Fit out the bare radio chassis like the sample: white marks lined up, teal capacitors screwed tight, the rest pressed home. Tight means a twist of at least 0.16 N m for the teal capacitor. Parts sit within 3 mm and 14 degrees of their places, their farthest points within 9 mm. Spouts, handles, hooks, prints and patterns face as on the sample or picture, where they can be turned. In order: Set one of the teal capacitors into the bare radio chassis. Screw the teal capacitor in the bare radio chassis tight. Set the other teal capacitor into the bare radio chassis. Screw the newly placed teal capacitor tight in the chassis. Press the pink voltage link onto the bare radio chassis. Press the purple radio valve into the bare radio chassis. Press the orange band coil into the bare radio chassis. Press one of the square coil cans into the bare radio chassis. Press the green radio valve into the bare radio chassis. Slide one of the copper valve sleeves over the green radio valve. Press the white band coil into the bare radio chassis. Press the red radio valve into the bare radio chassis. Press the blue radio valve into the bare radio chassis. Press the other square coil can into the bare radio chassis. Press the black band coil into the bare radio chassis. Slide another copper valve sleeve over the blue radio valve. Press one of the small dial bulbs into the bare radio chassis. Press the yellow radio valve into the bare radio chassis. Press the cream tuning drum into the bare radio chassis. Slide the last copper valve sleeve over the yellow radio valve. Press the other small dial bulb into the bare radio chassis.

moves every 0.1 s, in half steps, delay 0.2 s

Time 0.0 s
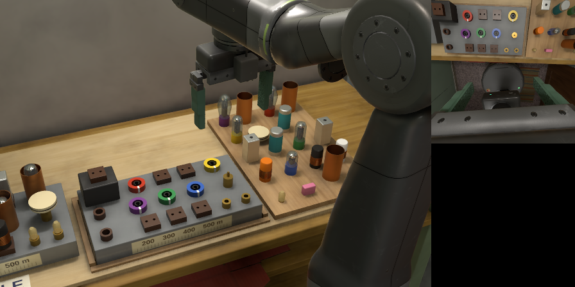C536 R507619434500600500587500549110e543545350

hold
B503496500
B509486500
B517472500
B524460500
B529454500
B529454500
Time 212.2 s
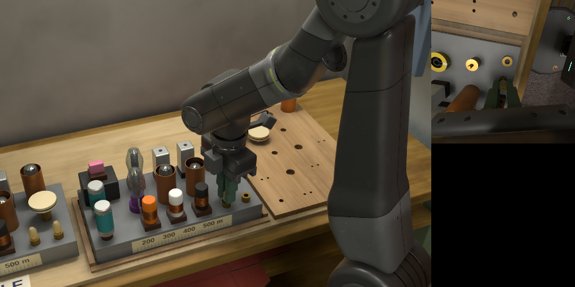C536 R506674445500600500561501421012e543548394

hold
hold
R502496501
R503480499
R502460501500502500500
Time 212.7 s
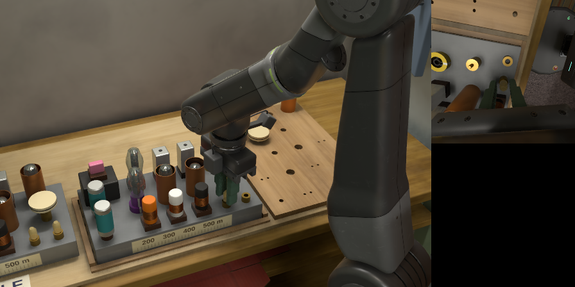C536 R506674445500600500561500421023e543548394

R503440518500514500500
R506432542500530500500
R508452569500542500500
R510478591500550500519
R511498602498556499500
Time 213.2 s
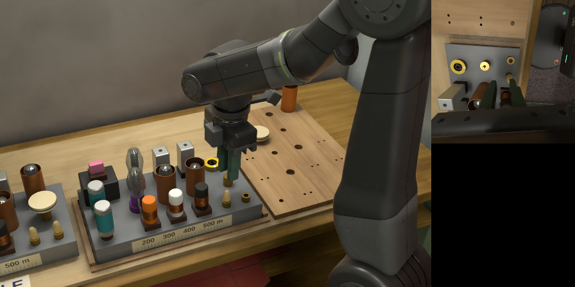C536 R507661451499600500548501412023e549547390

R512506602500558500500
R512510602501560498500
R512510602501560498500
R511510602502558501500
R511510600502556501500
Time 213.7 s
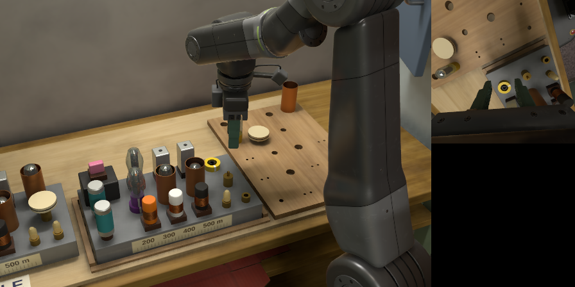C536 R510661479500600499497499400042e541551406

R512508598502552501500
R511508593503544499500
R510506576503532499500
R506504554500522500500
R504500528
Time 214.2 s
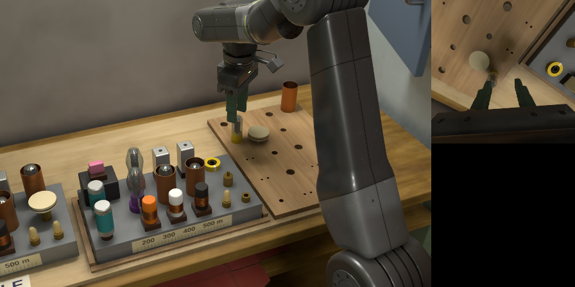C536 R513664505500600500452500413042e536560426

hold
R501498498502500501500
hold
R501502498
R501518498
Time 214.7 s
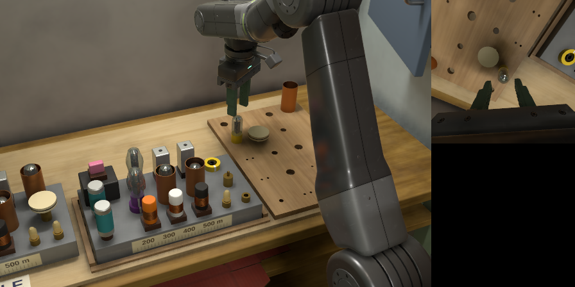C536 R513664511500600500445500416042e535563431

R501536498
R501544498
R501546498
R501542498
R501536498500500500460
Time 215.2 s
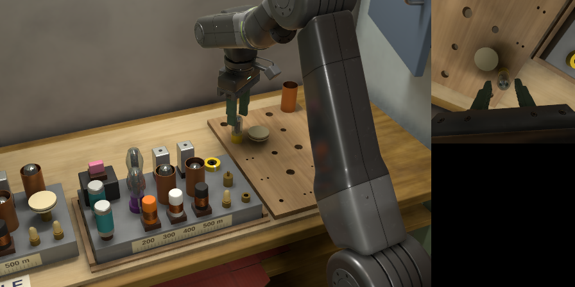C536 R513672511500600500445500416042e534565434

R501520498500500500460
R501506498500500500460
hold
R501500498500500500469
hold
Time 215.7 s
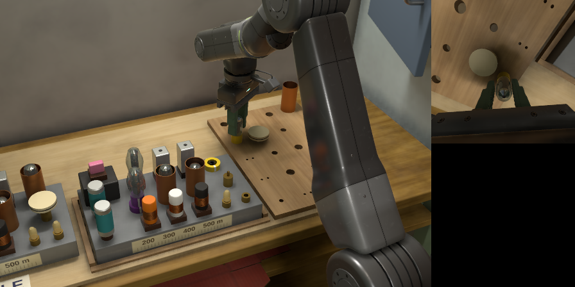C536 R513679511500600500445500416025e532567437

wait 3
R501484498
R499466497502496501500
R497454491502470501500
R495452484500444500500
R493458477500430500500
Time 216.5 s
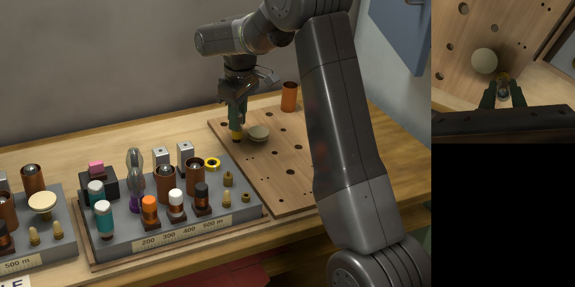C536 R513674511500600500449500414025e533566435

R489466474500424500500
R489474469500422500500
R489480469500422500500
R489484467500424500500
R489486469500424500500
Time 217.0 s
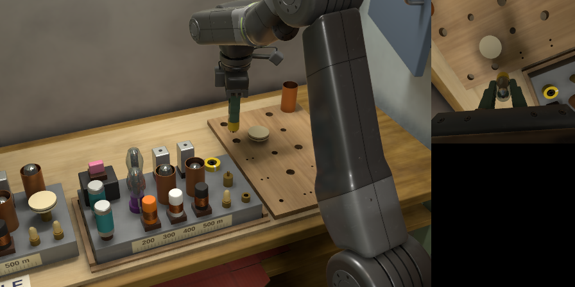C536 R510665504500600500514500401025e535561428

R489488469500422500500
R489488469500422500500
R489488469498424499500
R489488469500424500500
R489490469500422500500
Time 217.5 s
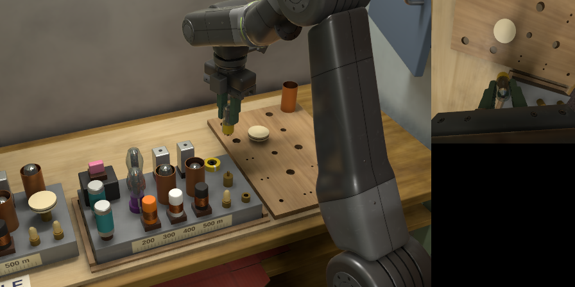C536 R507662496500600500576500435025e535558421

R489492467500422500500
R489492469500424500500
R489492467500424500500
R488492465500422500500
R486492464500422500500
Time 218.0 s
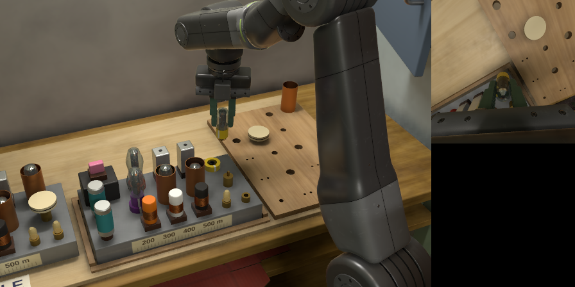C536 R504660488500600500600500501025e536555415

R485496462500422500500
R486500462500424500500
R488512465500432500500
R492526472500446500500
R495524484500468500500
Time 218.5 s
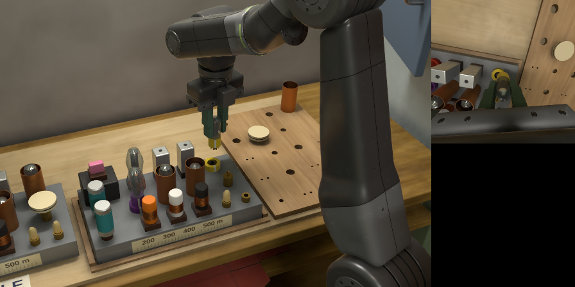C536 R500659478500600500574500567025e537553409

R500514494
hold
hold
hold
hold
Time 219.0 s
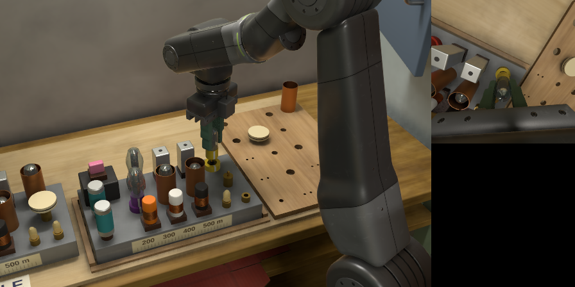C536 R499664476500600500560500580025e536553408

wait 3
R503500499500498500500
R503502497500496500500
R503504497
R501508498
R500510500
R500510500
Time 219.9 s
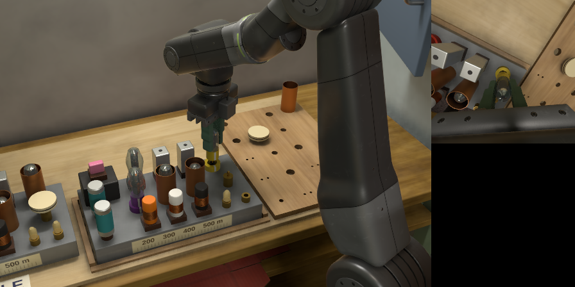C536 R499665475500600500558500581025e536553409

R503510499
R503510499
R501510498
R501510498
R501512498
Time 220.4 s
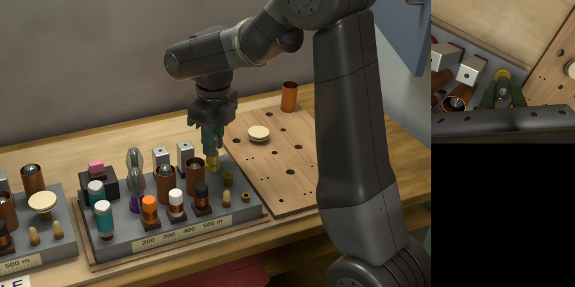C536 R499668476500600500558500581025e534554410

R501516498
R503520499
R503524499
R503530499
R503534499
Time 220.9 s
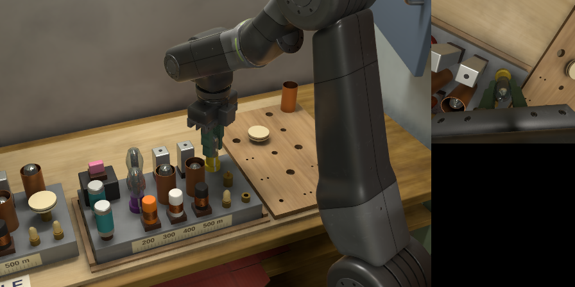C536 R499668475500600501558500581025e534554410

R503540499
R500502500
hold
hold
hold
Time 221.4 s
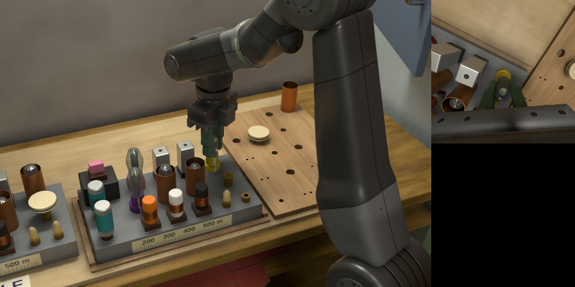C536 R499668475500600500558500581025e534554410

hold
hold
R503502499500500500511
hold
hold
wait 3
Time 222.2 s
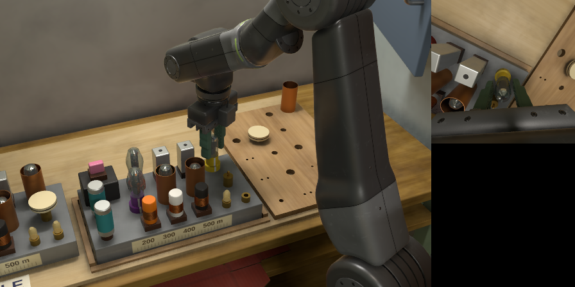C536 R499669475500600500558500581036e534554410

R501488498
R501468498
R502444501
R504418501
R516426517
R538470547
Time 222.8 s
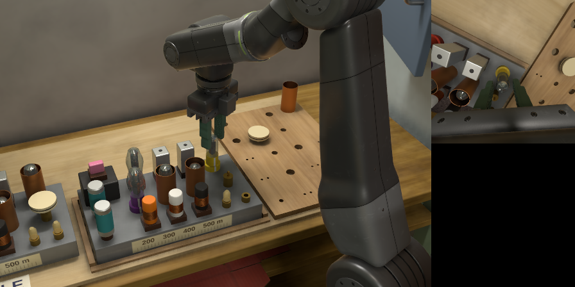C536 R499662476500600500558500581036e537552408

R553516571498502499531
R558540576
R559546575500502500500
R559548575
R559548575502502501500
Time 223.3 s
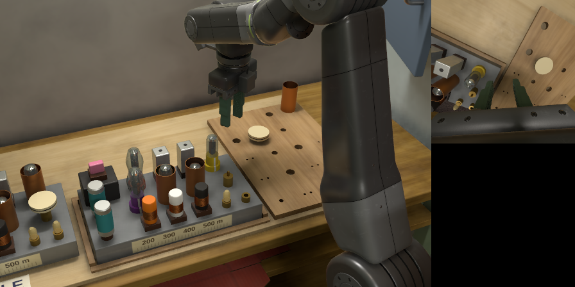C536 R511659491500600499559501581036e539554414

R555546571
R548544561501502498500
R536540545
R521530525
R508514509
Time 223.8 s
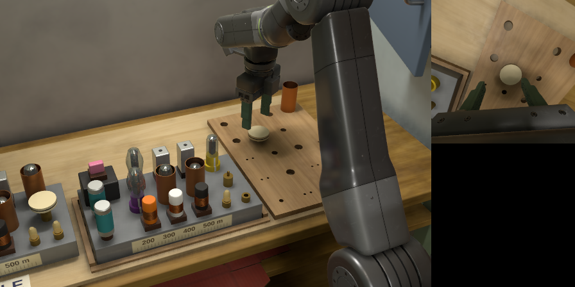C536 R524670508500600499560501580067e539562432

hold
hold
R501498498
R501506498
R501526498
R501540498
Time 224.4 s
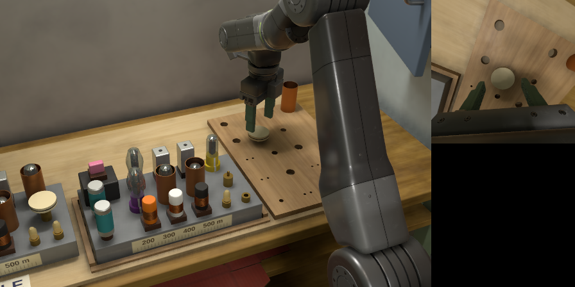C536 R527675512500600500561500580067e539565436

R501542498
R499532497502500501460
R499516497502500501460
R501504498500500500460
hold
